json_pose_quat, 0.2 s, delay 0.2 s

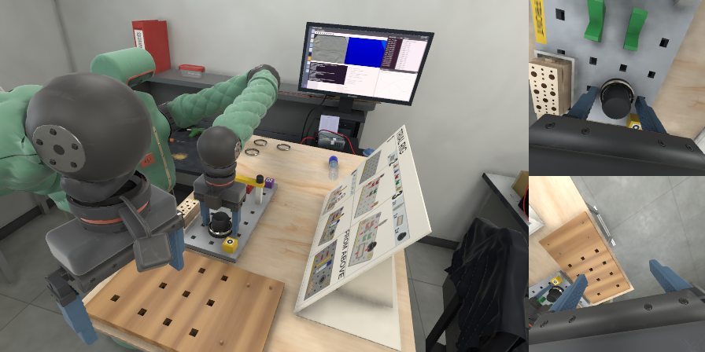R 628 -686 1276, 0 0 -100, -31 -95 0, 110. L 598 -369 1114, 0 0 -100, 100 -6 0, 68. Base. Camera 817 -861 1581, -20 83 -52, 96 27 6
{"right": {"position": [0.628, -0.686, 1.276], "rotation": [0.002, 0.988, -0.156, -0.001], "gripper": 0.110}, "left": {"position": [0.598, -0.369, 1.114], "rotation": [0.001, -0.727, -0.687, 0.000], "gripper": 0.068}, "base": [0.000, 0.000, 0.000]}

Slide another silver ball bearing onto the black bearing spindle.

{"right": {"rotation": [0.002, 0.988, -0.156, 0.000]}, "left": {"position": [0.597, -0.364, 1.155], "rotation": [0.000, -0.727, -0.687, 0.000]}}
